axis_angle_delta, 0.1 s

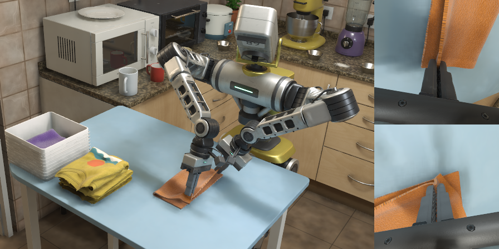R 491 63 35, 34 2 -94, 94 4 34, 4. L 311 54 30, 2 -50 -87, 4 -87 50, 3. Base. Camera 1507 774 906, -72 -52 -46, -61 79 6

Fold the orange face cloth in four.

right position: -0.1 0.1 -0.4; rotation: 0.24 -0.95 0.18 0.2; gripper: 0.4
left position: 0.0 0.3 -0.3; gripper: 0.0
base: 0.0 0.0 0.0
